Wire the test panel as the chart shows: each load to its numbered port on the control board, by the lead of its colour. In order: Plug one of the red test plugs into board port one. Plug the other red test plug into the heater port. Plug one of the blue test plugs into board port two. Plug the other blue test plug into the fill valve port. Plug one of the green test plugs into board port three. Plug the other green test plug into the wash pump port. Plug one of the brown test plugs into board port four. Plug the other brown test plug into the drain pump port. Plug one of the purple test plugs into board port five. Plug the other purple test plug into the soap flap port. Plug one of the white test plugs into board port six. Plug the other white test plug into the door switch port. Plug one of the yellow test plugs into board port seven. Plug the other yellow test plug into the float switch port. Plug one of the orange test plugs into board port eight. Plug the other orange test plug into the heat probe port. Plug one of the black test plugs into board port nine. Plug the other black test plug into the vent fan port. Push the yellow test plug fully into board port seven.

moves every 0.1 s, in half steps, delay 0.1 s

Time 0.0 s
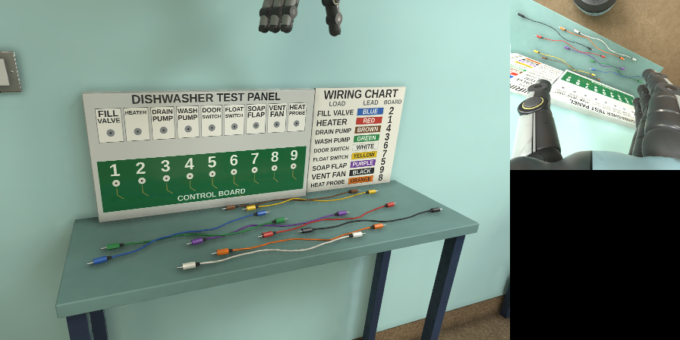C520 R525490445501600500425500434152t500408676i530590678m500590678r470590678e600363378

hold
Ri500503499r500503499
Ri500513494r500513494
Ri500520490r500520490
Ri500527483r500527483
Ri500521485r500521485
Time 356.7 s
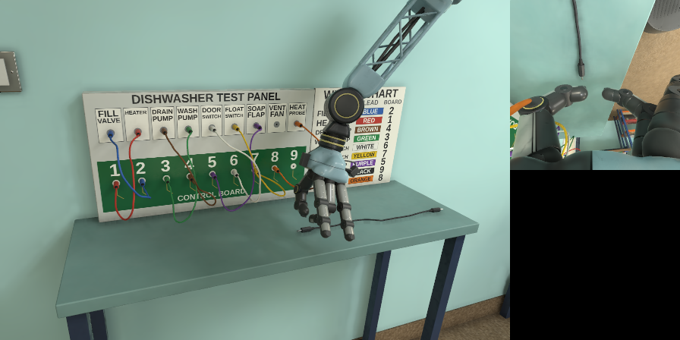C520 R534600442473594479535489407023t500476658i530625657m500522660r470623658e629447463

R515542528494504528500
R509538522495502522500
R505530511497502514500
R503524505t500502500m500498500
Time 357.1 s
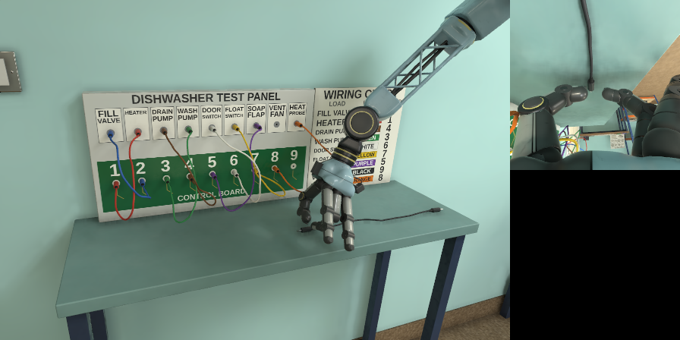C520 R536608447457587476535491407023t500476658i530625657m500522660r470623658e648466465

R500516500t500505500m500495500
R500512500
R502510499500500500500m500495500
Rt500502501m500495500
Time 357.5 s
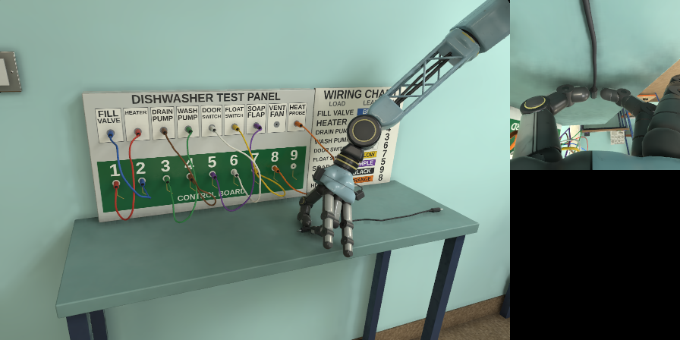C520 R536610448455586476535492407014t500480657i530625657m500518660r470623658e648468465

Rm500495500
Rt500502502m500495500
Rt500503502m500495500
Rt500499501m500499499
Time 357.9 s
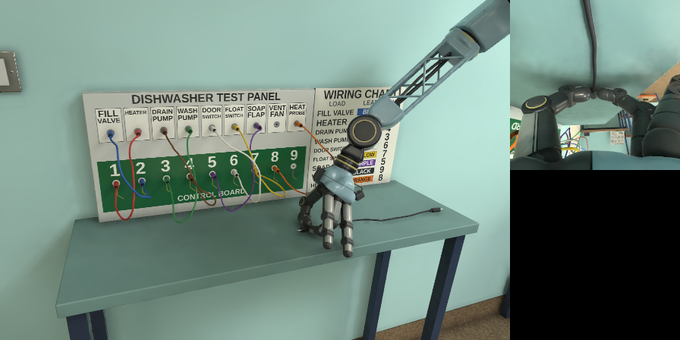C520 R536610448455586477535493407008t500482657i530625657m500512660r470623658e648467465

Rt500505498i500498502m500489494r500499500
Rt500511494i500494505m500480487r500496503
Rt500516492i500491508m500474482r500493506
R502506496i500492507r500494505
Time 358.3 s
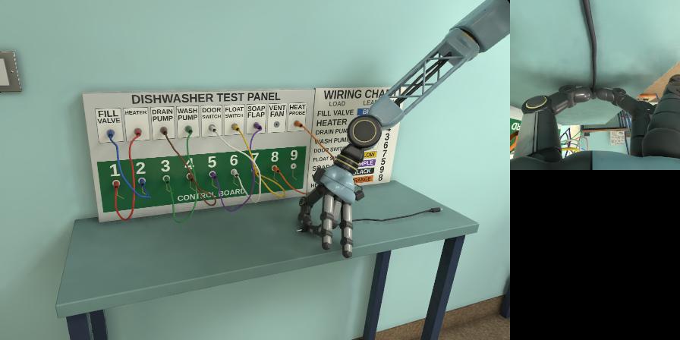C520 R536610448455586477535493407006t500482656i530621661m500511660r470617664e648467465

R502502496i500492506r500495504
R501494497i500492505m500474482r500495503
R501482497t500516491i500495504m500473481r500496503
R500468500
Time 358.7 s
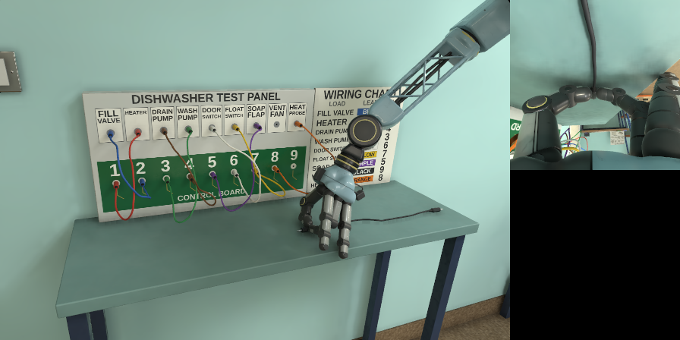C520 R536609448455586476535492407005t500483657i530610669m500511661r470608670e649466465

R500454500
R499446498t500514493i500499500m500476485r500499500
R500462500t500511495i500497502m500481489r500497502
R499484498t500508496i500495503m500485491r500498501
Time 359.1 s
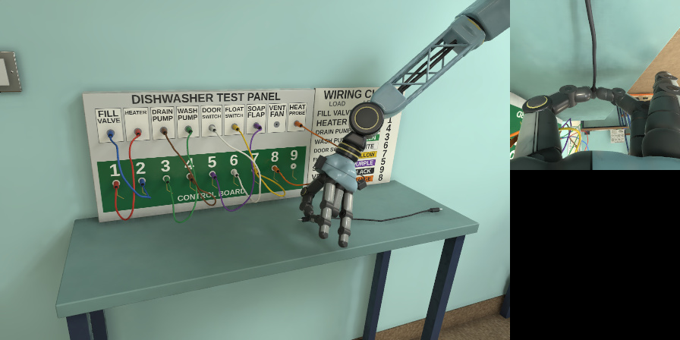C520 R536600447455586476535492406005t500483658i530607671m500511661r470605672e651459463

R498498501t500509496r500502498
Ri500499500r500504498
Ri500499500
hold
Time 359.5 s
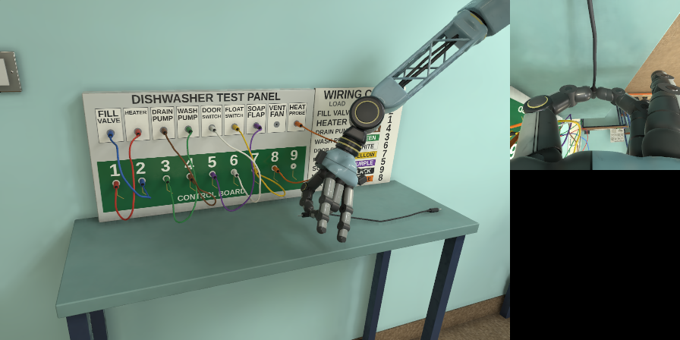C520 R536599448455586476535492407005t500483658i530603673m500511661r470604673e651459463

R502500499i500496502r500501499
R500496493i500496502r500499501
R502490485498502497500i500496502r500497501
R501480471495504496500
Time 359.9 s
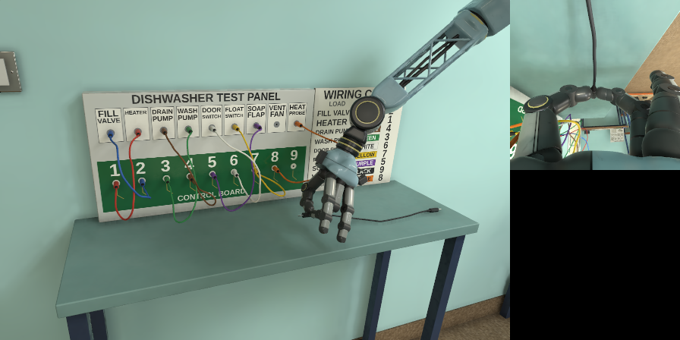C520 R536598447455586476534492407005t500483658i530600674m500511661r470606671e650458463

R502466458493506493500i500497501r500499500
R507446451488510489500t500509495m500485491r500496502
R510428449483514485500t500511494i500498501m500482489r500494503
R516414457477520482500t500513493i500498501m500479487
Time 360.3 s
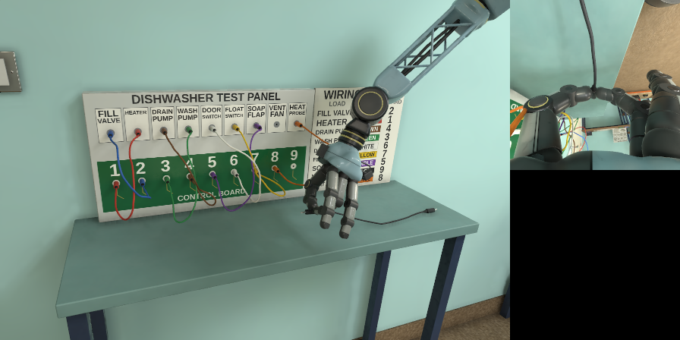C520 R537590438459587473528483405004t500483658i530596676m500511661r470601673e647445461

R523406473472524482500t500514492m500477485r500496502
R534406498472530485500t500516490m500475483r500497501
R549414518472534489500t500517489m500473480e596480465
R565432539474538493500t500518488r500498501e610492461
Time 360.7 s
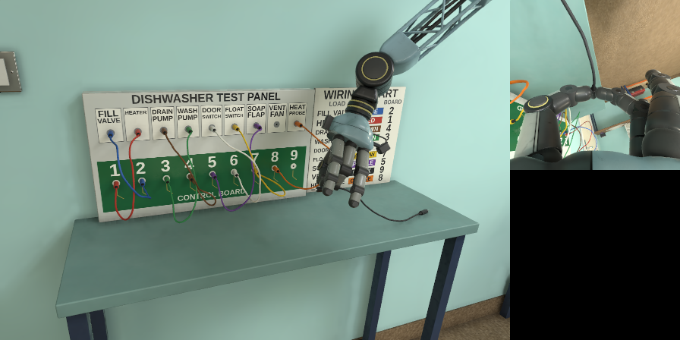C520 R543570434464587465506465407004t500483659i530595676m500510661r470596676e659435454

R578450557479540497500r500499500e616500455
R588468572484542501500e616502451
R592482579489546502500e612504446
R592496586494548502500e596502446
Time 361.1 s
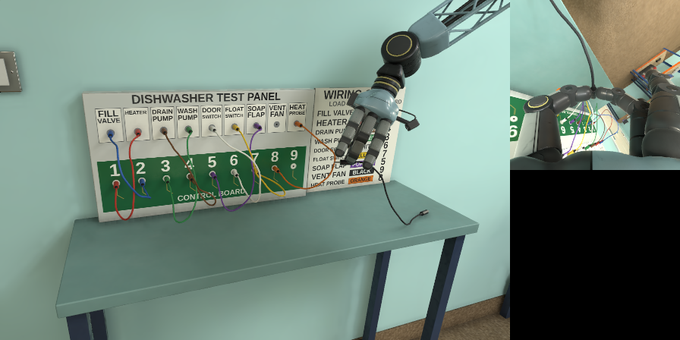C520 R559561447455583466478453415004t500483659i530595676m500511661r470594676e683433444

R587506589498548501500e573496451
R579516592503548501500e554490459
R569526594509548499500e530484472
R554540594514550496500e487468491
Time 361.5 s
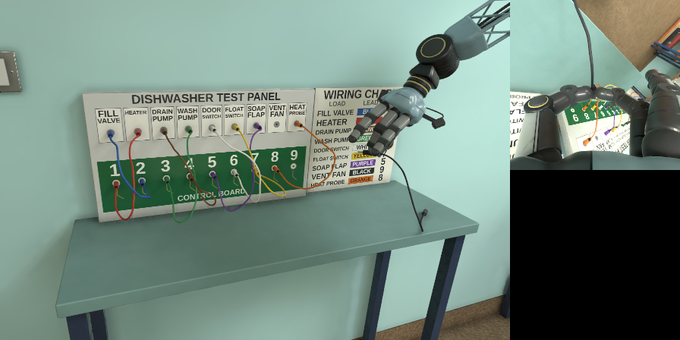C520 R577563466446582484450452428004t500483659i530595676m500511661r470594676e695432436

R535546589517546494500
R512542568516536492500
R498536549515526490500
R490532540515522490500
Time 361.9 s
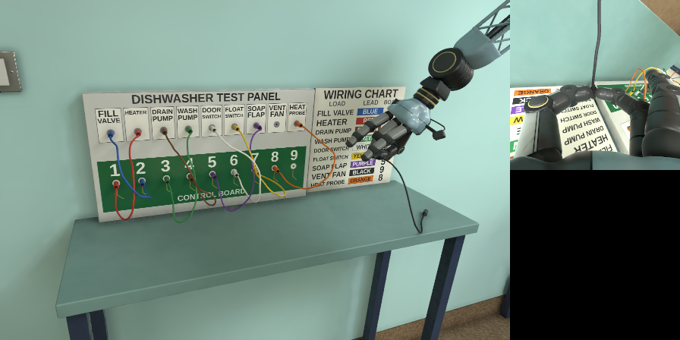C520 R583572483447585507429461442004t500483659i530595676m500511661r470594676e682425440

R482530535514520491500
R472526527512516493500
R465524520509514492500
R460522516509512492500e370476526
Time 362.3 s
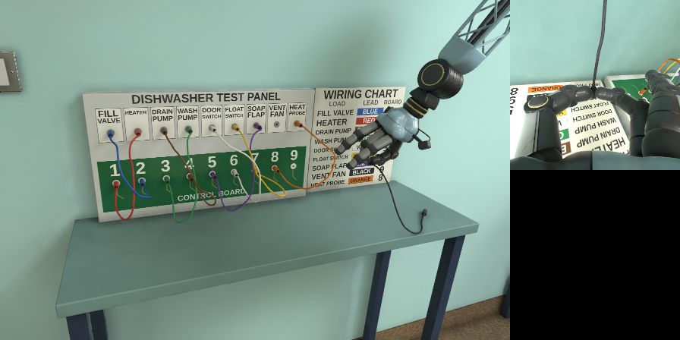C520 R579578490453586521420469449005t500483659i530595676m500511661r470594676e658418446

R442520508509510492500e372486522
R418518497507508493500e370494518
R396516485e368498515
R385512475502502496500e368498508
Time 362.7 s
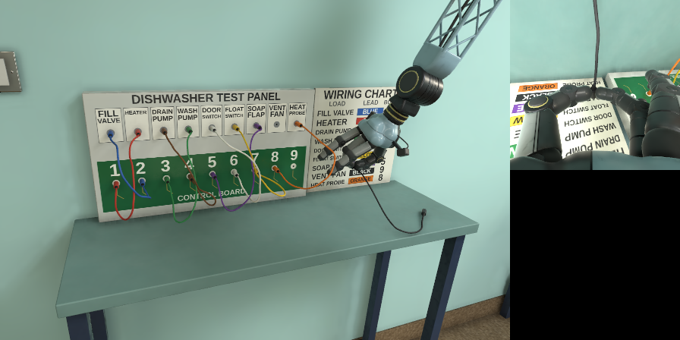C520 R566583491458587528415474454005t500483659i530595677m500511661r470594676e634417450

R387508474
R398506477
R414504483m500471479
R434504489
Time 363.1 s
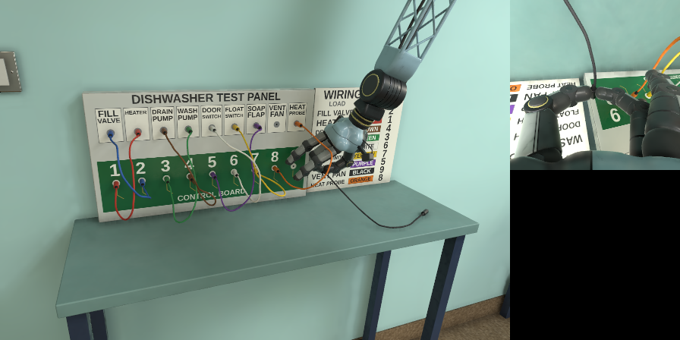C520 R543585486460587528415475454005t500483659i530595676m500511661r470594676e611418450

R456504494t500516490i500498500m500475483r500499501
R475504502t500513492i500496501m500480487r500496502
R488502503t500510494m500484490
Ri500499500r500499500
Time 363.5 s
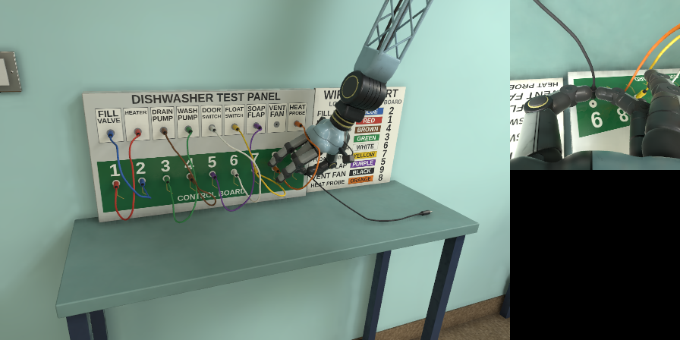C520 R535586486460587528415476454005t500483659i530592677m500511662r470592677e605419449

R499500498i500501500r500501499
hold
Ri500502499r500502499
hold
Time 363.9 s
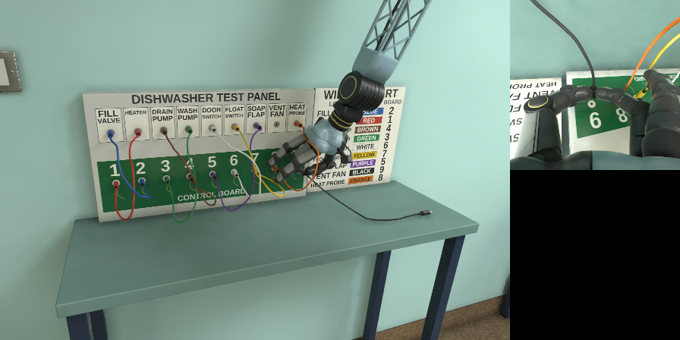C520 R535586486460587528415475454005t500483659i530593677m500511662r470593677e604419449

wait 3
R498496508
R497494514499500498500
R495494518497498499500t500511494i500501500m500483490r500501500
R495496518497498499500
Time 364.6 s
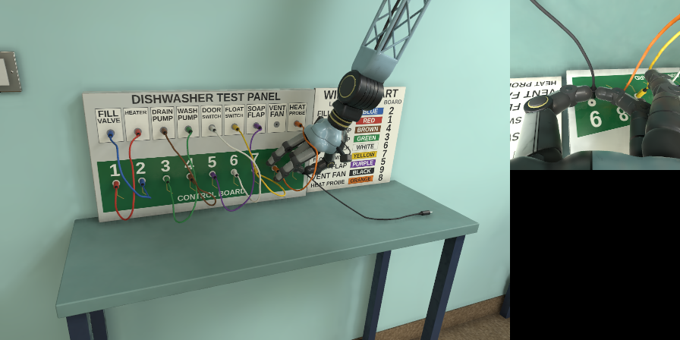C520 R534585487460587528415476454005t500483659i530593676m500511662r470593676e605418449

R496500517t500513493m500480488r500501500
R493502511t500514491m500478485
R494502509t500516490m500475483
R496500509t500517489m500473481
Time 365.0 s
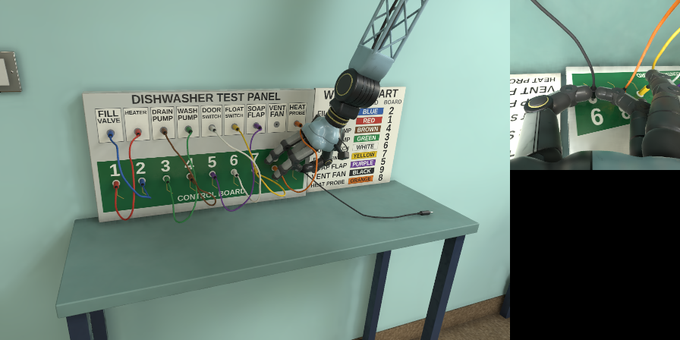C520 R533585490460587527415475453004t500483659i530595676m500511662r470595676e604419450

R495500508t500519487m500471478
R491498508
R489496509
R488496510
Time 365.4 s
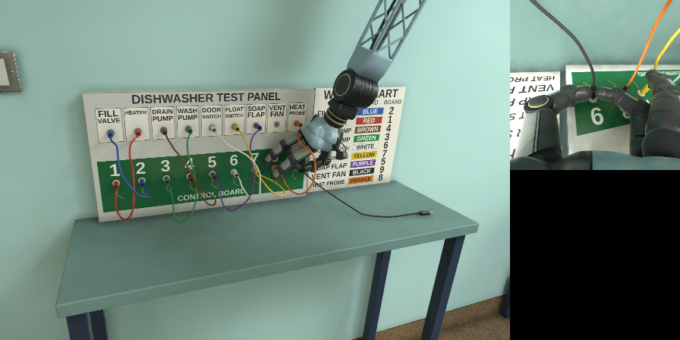C520 R533585491460587528415476453004t500483659i530595676m500511662r470595676e603419449

R489496509
R489498509
hold
hold
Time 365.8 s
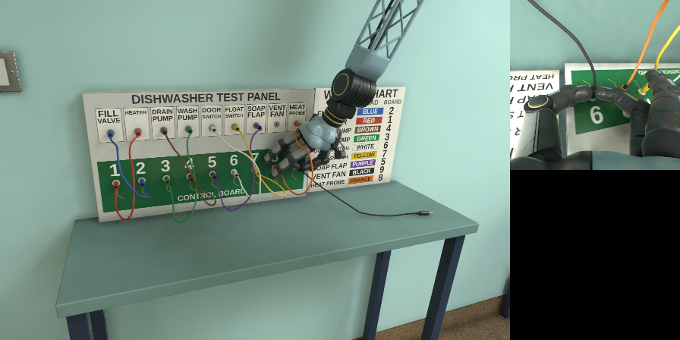C520 R532585492460587528415476454004t500483659i530595676m500510662r470595676e602419449

R493498507
R493498504t500516489i500505498m500475482r500504498
R494500499498498501500t500508494i500516492m500489491r500516491
R496502493501500502500t500499498i500522487m500504497r500524486
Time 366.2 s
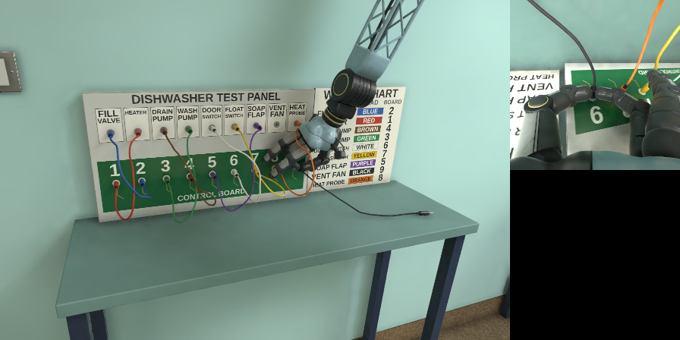C520 R532585492460587529415476454005t500482659i530601674m500510662r470600674e602419449

R499508484502500503500t500498499i500519488m500508498r500520487
R502516477502500503500t500505497i500515488m500494497r500514489
R504518481504500502500t500506498i500505496m500491498r500504496
R500516486504500502500i500499500m500490498r500503497
